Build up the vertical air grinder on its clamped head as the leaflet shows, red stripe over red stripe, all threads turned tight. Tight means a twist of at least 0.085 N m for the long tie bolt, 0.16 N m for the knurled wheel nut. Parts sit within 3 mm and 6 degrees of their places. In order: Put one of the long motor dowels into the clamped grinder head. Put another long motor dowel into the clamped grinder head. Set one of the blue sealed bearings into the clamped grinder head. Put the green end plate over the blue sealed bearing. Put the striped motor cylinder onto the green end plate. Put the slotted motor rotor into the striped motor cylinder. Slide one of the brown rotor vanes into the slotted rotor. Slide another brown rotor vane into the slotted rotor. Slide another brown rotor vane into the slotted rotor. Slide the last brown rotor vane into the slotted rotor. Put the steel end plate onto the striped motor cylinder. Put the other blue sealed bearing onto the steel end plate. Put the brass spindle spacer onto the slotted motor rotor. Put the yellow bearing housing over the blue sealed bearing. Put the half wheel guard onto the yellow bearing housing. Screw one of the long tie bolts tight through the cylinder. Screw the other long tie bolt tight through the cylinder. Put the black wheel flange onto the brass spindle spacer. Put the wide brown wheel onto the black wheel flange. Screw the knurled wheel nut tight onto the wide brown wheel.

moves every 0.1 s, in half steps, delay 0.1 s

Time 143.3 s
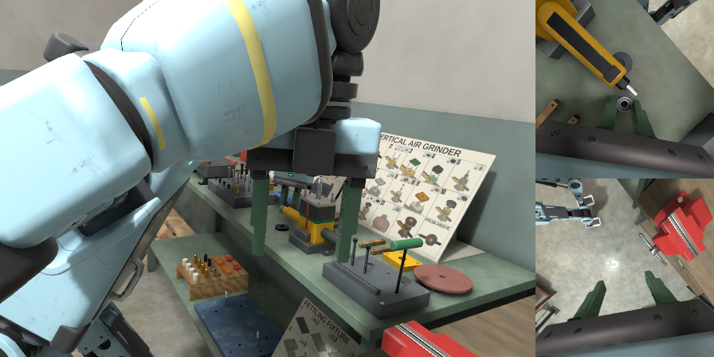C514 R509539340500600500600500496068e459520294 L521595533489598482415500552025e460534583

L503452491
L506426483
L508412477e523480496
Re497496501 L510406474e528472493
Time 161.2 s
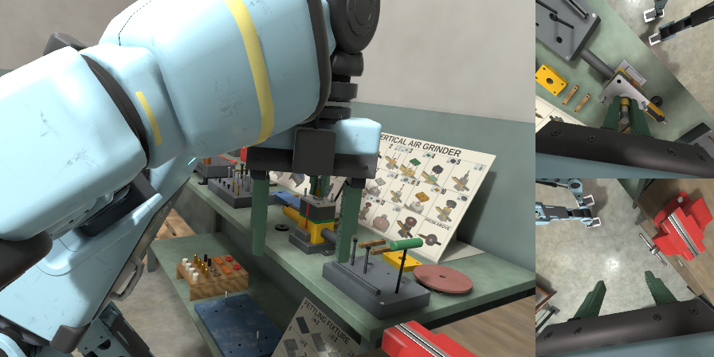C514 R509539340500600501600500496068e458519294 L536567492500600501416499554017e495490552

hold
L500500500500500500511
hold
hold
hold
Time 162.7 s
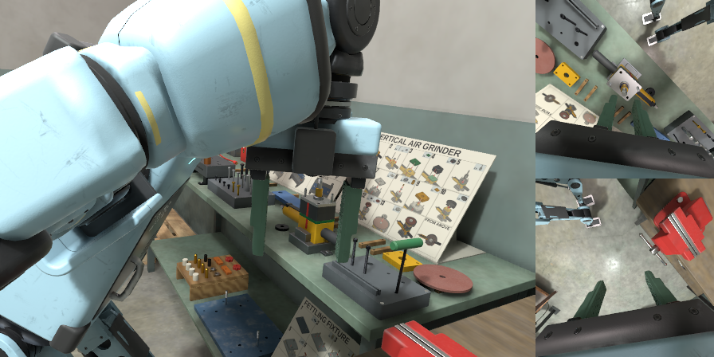C514 R509539340500600501600500496068e458519294 L536546491500600500416500554028e489484551

L500500500
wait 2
L500500500
L501498504501498498500
L503494510499496497500
L503492514497494497500
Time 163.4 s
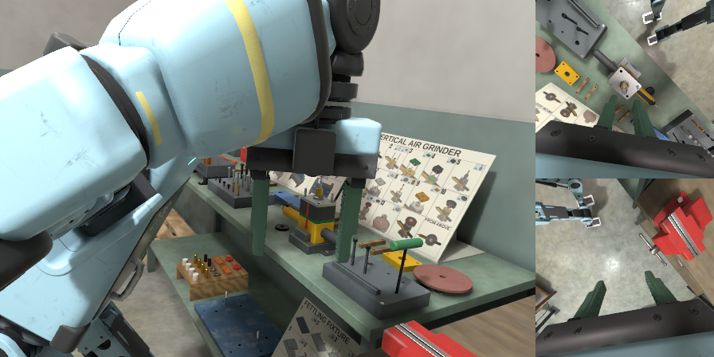C514 R509539340500600501600500496068e458519294 L536545492500600501415500553028e488483551

L504490518497494497500
L504486523497492497500
L507484528495490496500e474500518
L507482532493490495500e470500519
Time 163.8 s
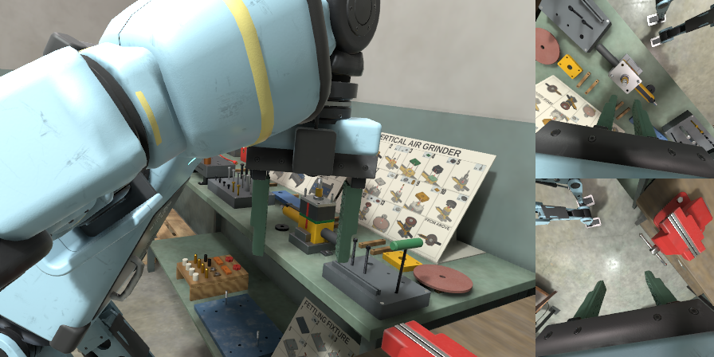C514 R509539340500600501600500496068e458519294 L537542496503600498413504548028e485484555

L506480536491488495500e468504524
L505478538491486497500e464506527
L504478542489486494500e462508529
L502478546488486493500e459514532
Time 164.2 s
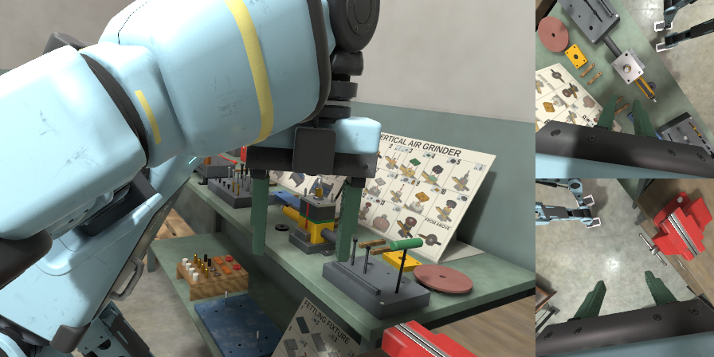C514 R509539340500600501600500496068e458519294 L538538504507599491409510540028e478485560

L500476547486484493500e457518531
L499478549485484495500e457522531
L499480549483484494500e456526533
L499482549481484493500e456532533
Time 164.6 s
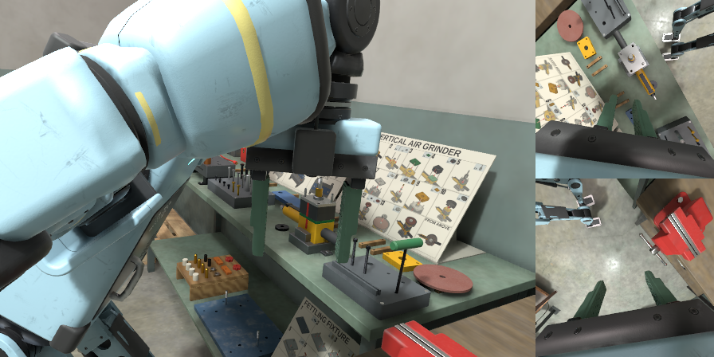C514 R509539340500600501600500496068e458519294 L538533515513597481406518527028e469489567

L497484548479486492500e456538533
L496486545477488494500e459544532
L495488543475488493500e461550531
L496492539473488492500e466556530
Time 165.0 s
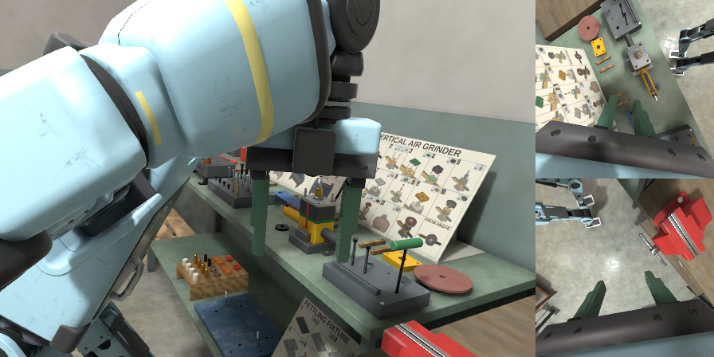C514 R509539340500600501600500496068e458519294 L538530525521592467405527513028e460497574

L498494533471490492500e471562528
L500498528470494493500e478564524
L503502520470496493500e488570521
L506504513469498493500e494570517
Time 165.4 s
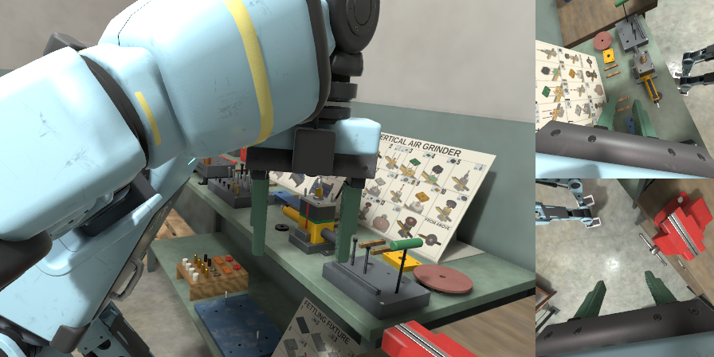C514 R509539340500600501600500496068e458519294 L537529532529581449406534501028e453511580

L509506505468500495500e504572512
L515504499468500495500e514574509
L524504494467498497500e525570503
L533506491468496501500e534562500
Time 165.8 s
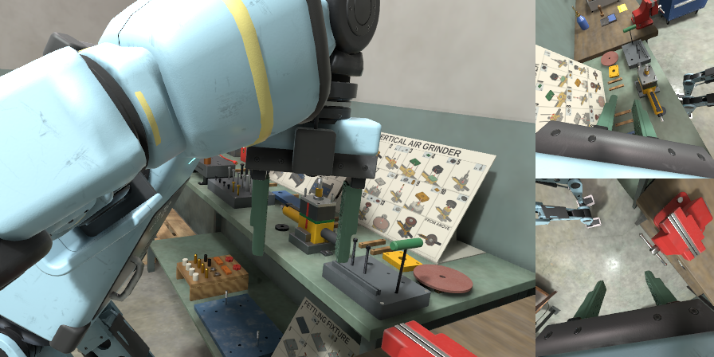C514 R509539340500600501600500496068e458519294 L540530533532565431408537492028e454527583

L542508490469490510500e538558495
L548504486470488512500e544550491
L552508479470488517500e554546486
L558506470472490518500e557538483
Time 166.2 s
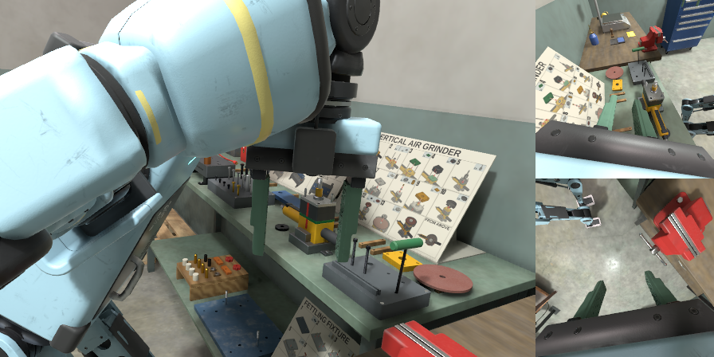C514 R509539340500600501600500496068e458519294 L549532530533550420406527478028e462539582

L559502460474492518500e563528478
L558498451478494520500e562520476
L557494444482496519500e565510473
L556490435487498519500e569502468
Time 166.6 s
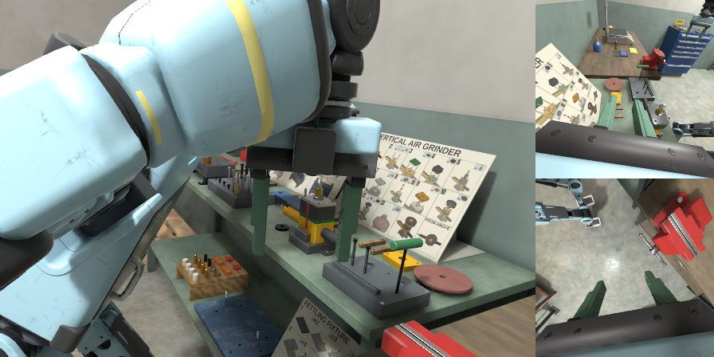C514 R509539340500600500600500496068e458519294 L562532520531539413405508470028e476546577

L553490426491500520500e571492464
L549498418494504521500e572484460
L543512411503508522500e570484455
L536528409511510521500e569478451
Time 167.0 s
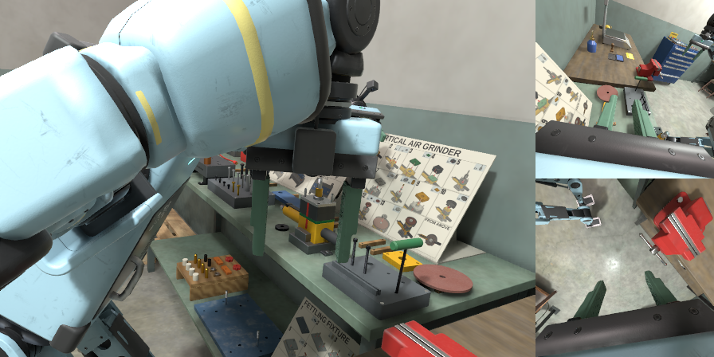C514 R509540340499600500600501496068e458519294 L573531504522539411404491472028e491545569

L526540412518514520500e563472449
L518548417521516518500e560470447
L513548424525514518500e553466447
L508544431529512515500e550462446
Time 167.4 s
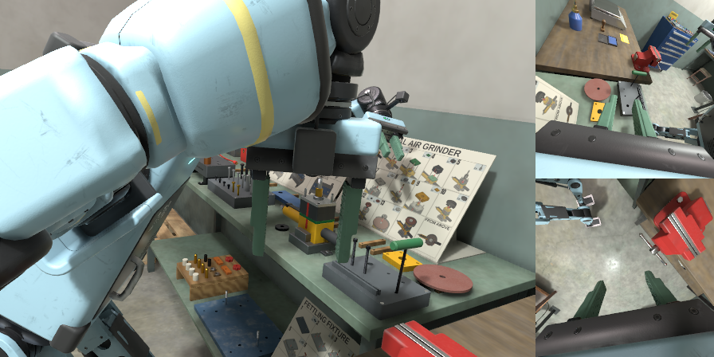C514 R509540340499600500600501496068e458519294 L578540484506553416404480481028e506539558

L506540438532512512500e544460444
L506536449533510510500e537456445
L506532460533508510500e533456444
L505526468534506506500e526454448
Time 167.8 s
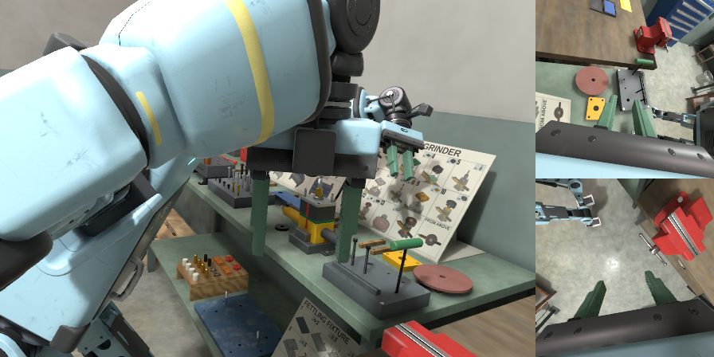C514 R509540340499600500600501496068e458519294 L580548472494572431405475483028e516530546

L507522475535504504500e521454448
L508516484533502502500e518450451
L508510490532500501500e513454452
L508502496532498499500e510458455
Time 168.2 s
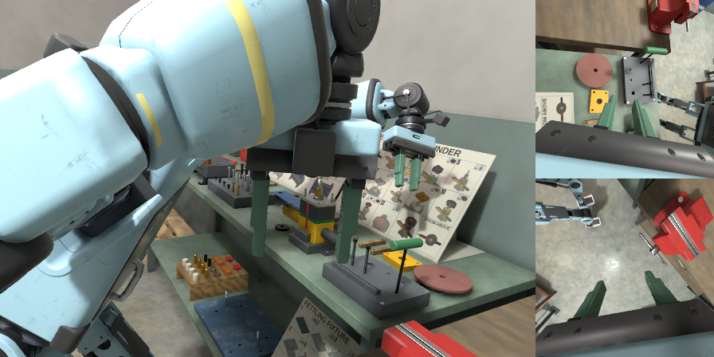C514 R509539340500600500600500496068e458519294 L581552467490586451405477480028e521521534

L508504501532498499500e508462454
L511494504529498496500e505458457
L512492509527496495500e501460462
L509490510525496496500e500466464
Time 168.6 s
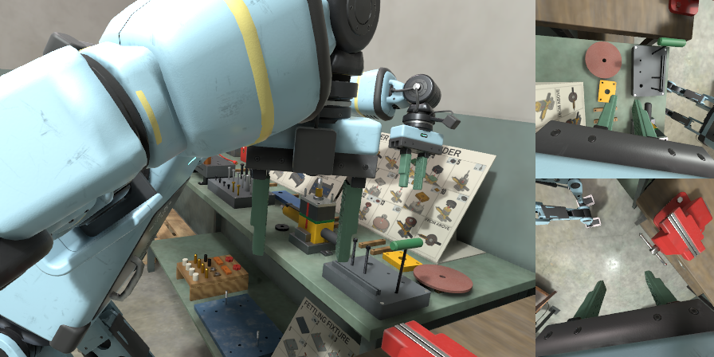C514 R509539340500600501600500496068e458519294 L583552467492596472405484473028e523511524

L509486512523496496500e499470468
L509484510521496495500e496472471
L509484512519496494500e499476474
L507486511517496495500e497480478
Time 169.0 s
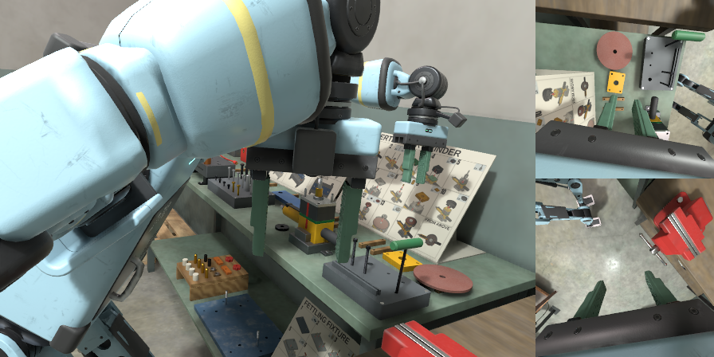C514 R509539340500600501600500496068e458519294 L585549470496599488405492468028e522505517

L507486509514496497500e495482479
L505488508512498496500e497486484
L504490506510498497500e498490487
L502494505505498498500e498492493
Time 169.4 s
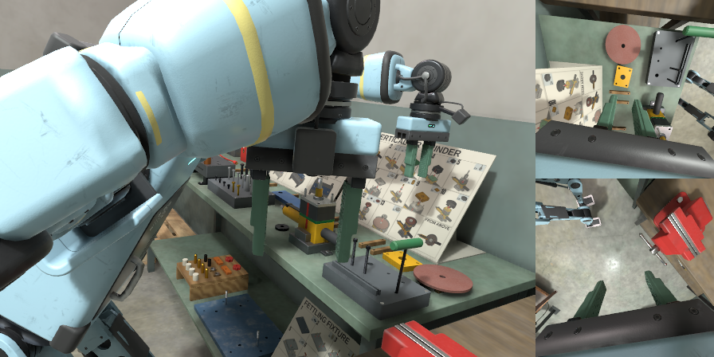C514 R509539340500600501600500496068e458519294 L586546471499600498406499466028e522501513

L501496503503498499500
hold
hold
hold
L500528500500500500511
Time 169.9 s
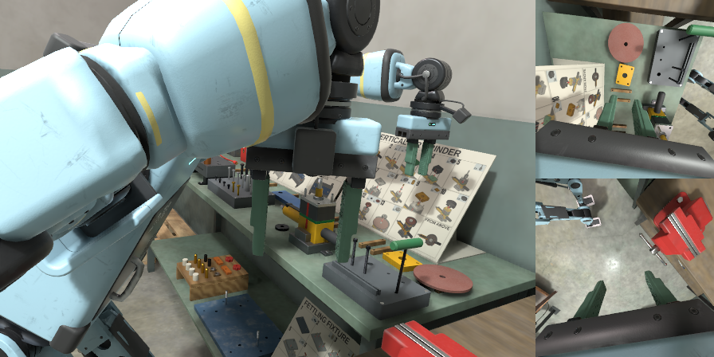C514 R509539340500600501600500496068e458519294 L587545472500600500406500465028e521500512

L500558500500502500529
L500586500
L500600500500500500526
L500610500
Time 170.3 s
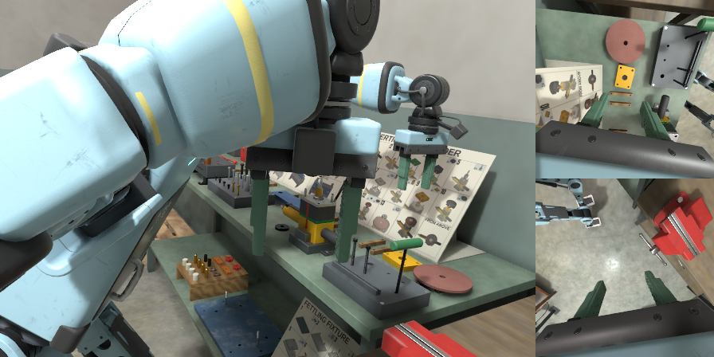C514 R509539340500600501600500496068e458519294 L587556472500600500406500465057e522504515

L500608500500500500519
L498602499e509538505
L498590499500500500503
L500568500
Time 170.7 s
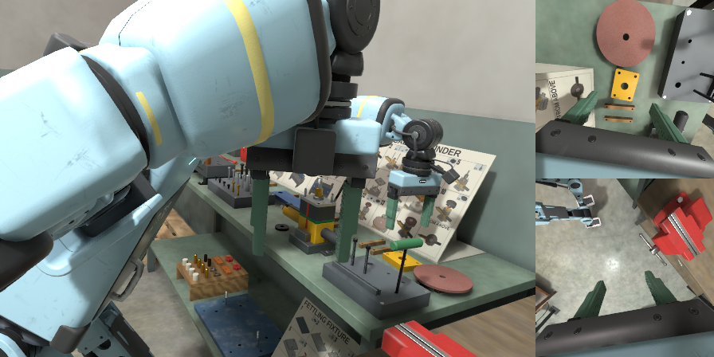C514 R509539340500600501600500496068e458519294 L587580472500600500406500465090e525514517

L500546500
L500520500
L498506499
L500500500
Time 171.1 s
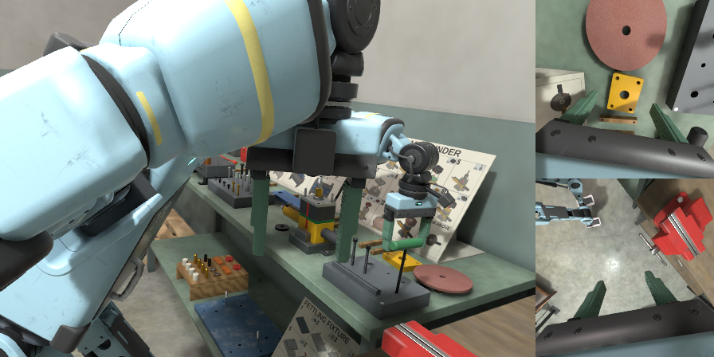C514 R509539340500600501600500496068e458519294 L587590472500600500406500465092e526519517

hold
L502504501500500500488
L503522499
L503540499499500497487
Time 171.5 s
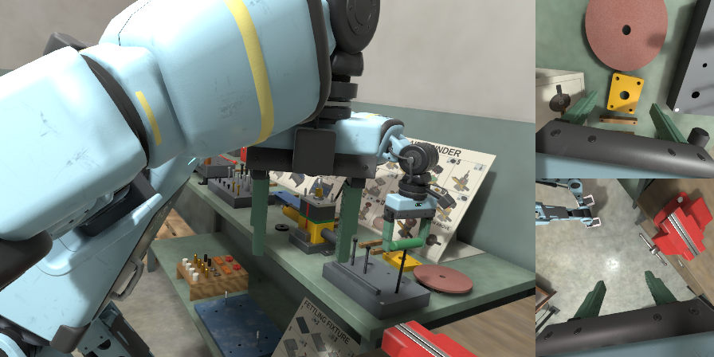C514 R509539340500600501600500496068e458519294 L587591472500600500406500465084e526519517

L501542498
L500534500
L500520500
hold
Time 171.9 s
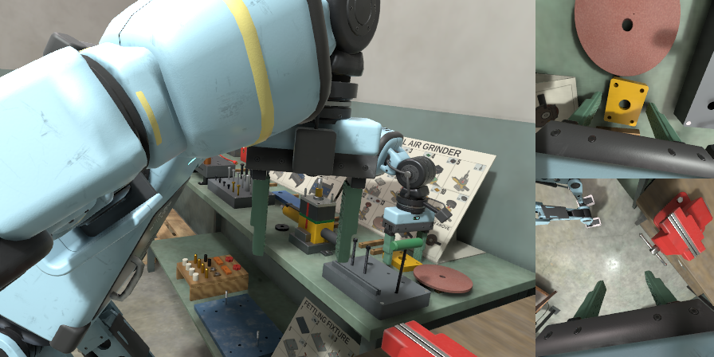C514 R509539340500600501600500496068e458519294 L587599472501600500406501465078e527523516

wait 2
L500500500500500500460
L500500500500500500460
L500500500500500500460
L500500500499500502460
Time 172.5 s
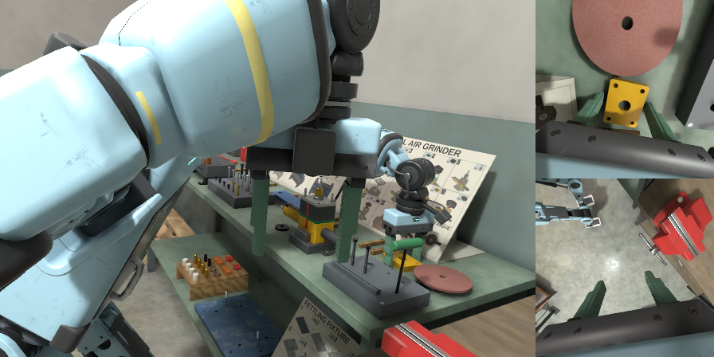C514 R509539340500600501600500496068e458519294 L587600472501600500406501465064e527524516

L500500500499500502490
L500500500500500500490
L500500500500500500490
hold
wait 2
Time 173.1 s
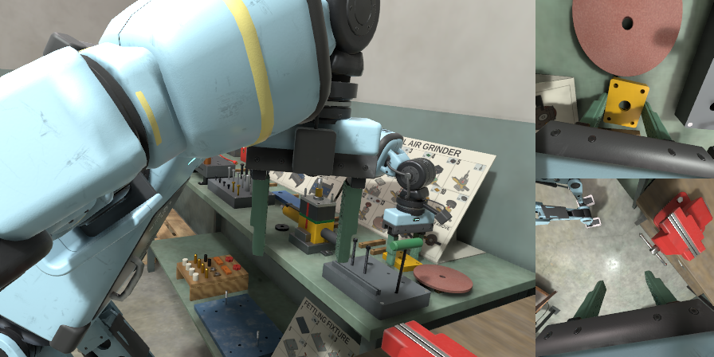C514 R509539340500600501600500496068e458519294 L587600472500600500406500465058e527524516

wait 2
L500474500
L500446500
L502416501
L500402500
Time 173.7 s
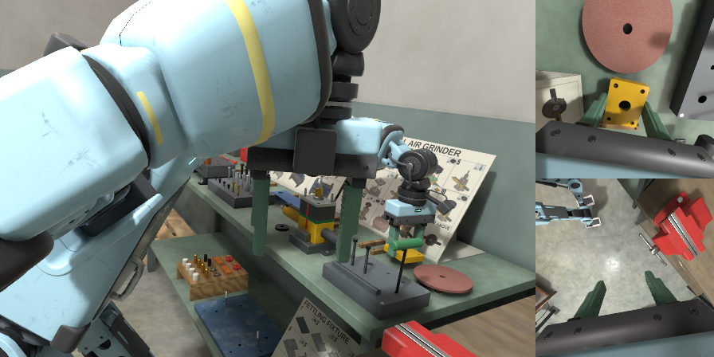C514 R510539340500600501600500496068e458519294 L587592472500600500406500465058e527521517

L500394500
L500394500e488448493
L493394502e485444495
L481398506
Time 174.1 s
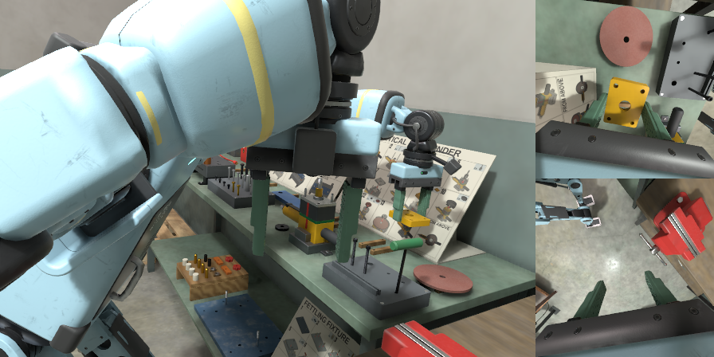C514 R509539340500600501600500496068e458519294 L587569472500600499406500465058e524511517

L460410515501496498500
L440424525500494500500
L422446533500494500500
L410470535499494502500
